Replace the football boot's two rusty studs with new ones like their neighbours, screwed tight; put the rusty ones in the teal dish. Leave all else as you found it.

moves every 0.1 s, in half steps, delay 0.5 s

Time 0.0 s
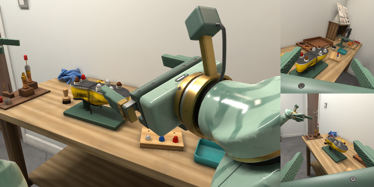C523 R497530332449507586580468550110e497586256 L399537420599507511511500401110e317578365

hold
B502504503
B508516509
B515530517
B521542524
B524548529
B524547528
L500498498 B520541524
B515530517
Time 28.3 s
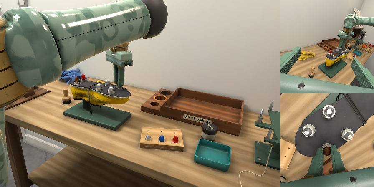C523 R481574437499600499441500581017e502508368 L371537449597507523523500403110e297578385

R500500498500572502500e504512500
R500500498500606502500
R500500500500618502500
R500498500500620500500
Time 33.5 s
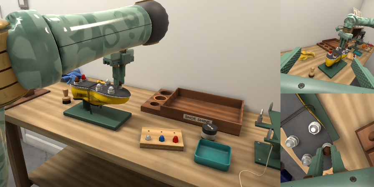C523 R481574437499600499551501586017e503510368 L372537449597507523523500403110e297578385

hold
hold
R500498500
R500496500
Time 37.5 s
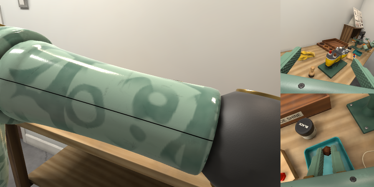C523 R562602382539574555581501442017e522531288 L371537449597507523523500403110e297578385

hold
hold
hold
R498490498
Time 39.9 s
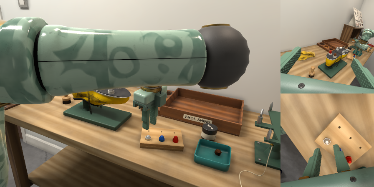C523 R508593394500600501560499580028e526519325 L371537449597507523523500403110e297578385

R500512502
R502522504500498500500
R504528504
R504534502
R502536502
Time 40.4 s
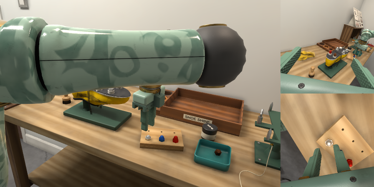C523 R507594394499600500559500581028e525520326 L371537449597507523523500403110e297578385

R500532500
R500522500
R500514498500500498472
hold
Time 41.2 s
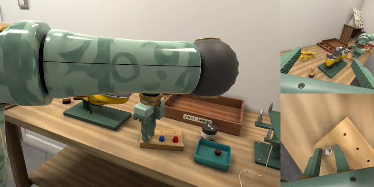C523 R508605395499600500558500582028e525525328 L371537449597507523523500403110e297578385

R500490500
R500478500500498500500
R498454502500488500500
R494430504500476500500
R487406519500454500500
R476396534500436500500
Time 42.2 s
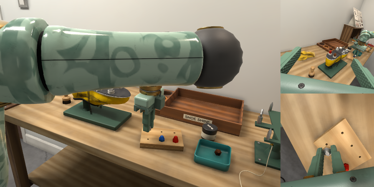C523 R507591396500600500542500591017e525518328 L372537449597507523523500403110e297578385

R441450593500426498500
R439458593502428500500
R444470586502434500500
R453478574502444500500
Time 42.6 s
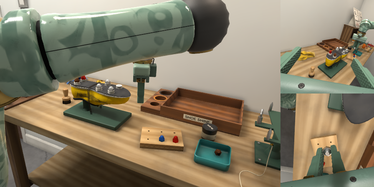C523 R498572410499600500489500599017e520506341 L371537449597507523523500403110e297578385

R466488553502460500500
R478494534502474500500
hold
hold
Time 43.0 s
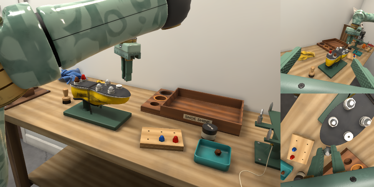C523 R486563429500600499442500581017e507500360 L371537449597507523523500403110e297578385

R500500500
hold
hold
R502512498500492498500
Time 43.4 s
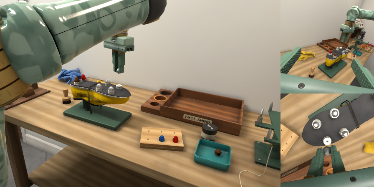C523 R481561437500600500426500567017e500500367 L371537449597507523523500403110e297578385

R502526498500484498500
R502536498500480500500
R502538498500482500500
R502536498500488500500
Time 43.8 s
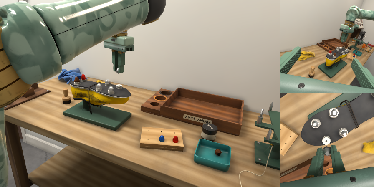C523 R481561437500600500426500567017e500500367 L371537449597507523523500403110e297578385

R500530498
R498520498
R498514498
R500510498
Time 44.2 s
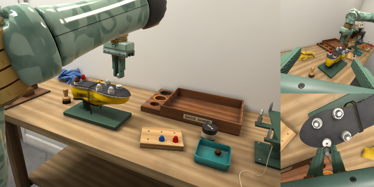C523 R481568437500600500418500557017e501504368 L371537449597507523523500403110e297578385

R502510500
hold
hold
hold
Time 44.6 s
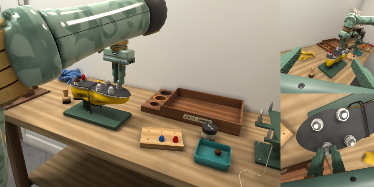C523 R481574437500600500417500556017e502506368 L371537449597507523523500403110e297578385

R500504500500548500500
R500502500500598500500
R500502500500620500500
R500502498502622502500
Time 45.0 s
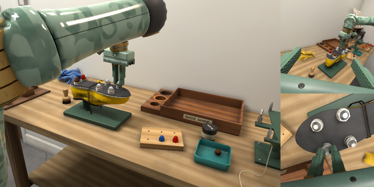C523 R481574437500600500417500556017e502507368 L371537449597507523523500403110e297578385

R500502498502624502500
R500502498502624502500
R500502498502622502500
R500502498502622502500
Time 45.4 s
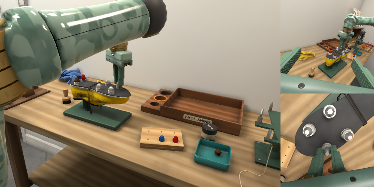C523 R481574437500600499469501595017e502508369 L371537449597507523523500403110e297578385

R500502498502624502500
R500502498502624502500
R500502498502622502500
R500502498502622502500
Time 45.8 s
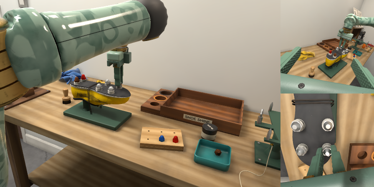C523 R481574437501600500544500590017e502509368 L371537449597507523523500403110e297578385

R500502498500624502500
R500502498500624502500
R500502498502624502500
R500502498502622502500
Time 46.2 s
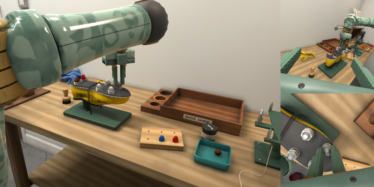C523 R481574437501600500597499523017e503512368 L371537449597507523523500403110e297578385

R500502498502622502500
R500502498502622502500e502526502
R500502498502624502500
R500502498502622502500
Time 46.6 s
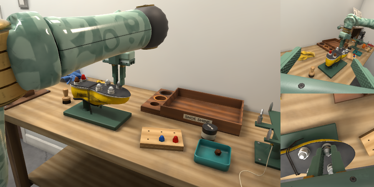C523 R481574437501600500579499438017e503514368 L371537449597507523523500403110e297578385

R500502498502622502500
R500502498502622502500
R500502498502622502500
R500502498502616502500
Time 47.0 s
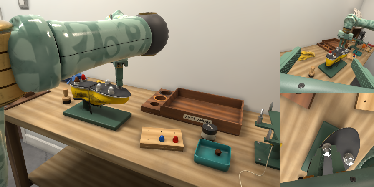C523 R481574437501600499491500400017e503518368 L371537449597507523523500403110e297578385

R500502498502574502500
R500502498502530500500
hold
hold
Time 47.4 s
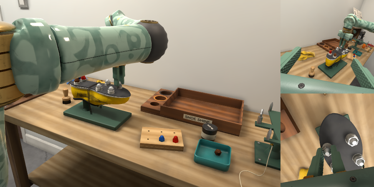C523 R481574437501600499425500434017e503522368 L371537449597507523523500403110e297578385

R500502498500500500510
hold
hold
hold
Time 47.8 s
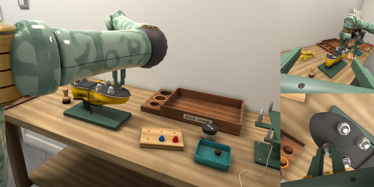C523 R481574437500600500407500463017e503524368 L371537449597507523523500403110e297578385

R500500500500492500500
R500500500500452500500
R500498500500408498500
R500496500500386498500
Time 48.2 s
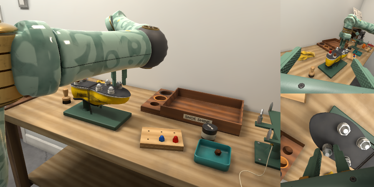C523 R481574437500600500407500462027e504524368 L372537449597507523523500403110e297578385

R500498498498382500500
R500500498498380500500
R500498500500380498500
R498498500500380498500
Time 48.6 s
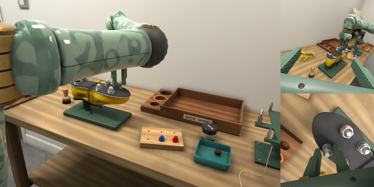C523 R481574437501600500432500426027e504523368 L371537449597507523523500403110e297578385

R498498500498380498500
R500498500498380498500
R500498500500380500500
R500498498500380500500
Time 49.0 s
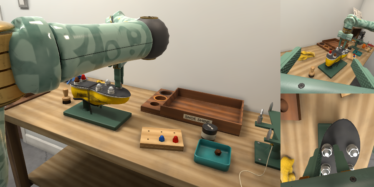C523 R481574437500600500502500400027e504518368 L371537449597507523523500403110e297578385

R500498498500382498500e500492500
R500498500500382498500
R500498500498380500500
R500498500498380500500
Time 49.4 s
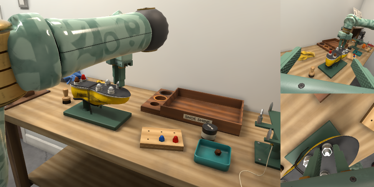C523 R481574437500600500584500446027e503514368 L371537449597507523523500403110e297578385

R500500498500380498500
R500500500500380498500
R500498498498380498500
R500498500498380498500
